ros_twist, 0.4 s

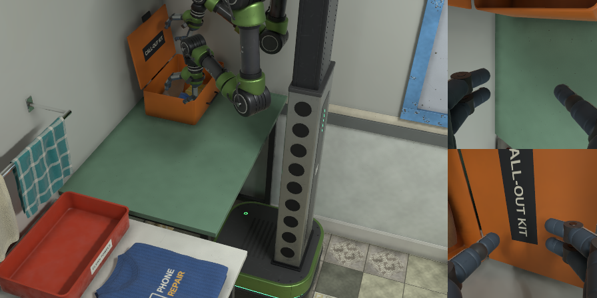R 542 -236 310, 79 0 -61, 61 -1 79, 49, tips 0 -34 145, 12 32 147, -12 33 146. L 395 66 207, 59 -1 -81, -81 0 -59, 70, tips 0 44 146, 12 -43 147, -12 -43 147. Base. Camera -427 1826 1401, 27 -75 -60, -94 -34 1

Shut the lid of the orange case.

right_twist: {linear: {x: 0.050, y: 0.037, z: 0.073}, angular: {x: 0.00, y: -0.11, z: 0.01}}
right_gripper: {position: 0.050}
right_thumb: {thumb_x: 0.000, thumb_y: 0.000, thumb_z: 0.000}
right_index: {index_x: 0.000, index_y: 0.000, index_z: 0.000}
right_middle: {middle_x: 0.000, middle_y: 0.000, middle_z: 0.000}
left_twist: {linear: {x: -0.055, y: 0.111, z: -0.001}, angular: {x: 0.01, y: 0.01, z: -0.01}}
left_gripper: {position: 0.070}
left_thumb: {thumb_x: 0.000, thumb_y: 0.000, thumb_z: 0.000}
left_index: {index_x: 0.000, index_y: 0.000, index_z: 0.000}
left_middle: {middle_x: 0.000, middle_y: 0.000, middle_z: 0.000}
cmd_vel: {linear: {x: 0.000, y: 0.000}, angular: {z: 0.000}}
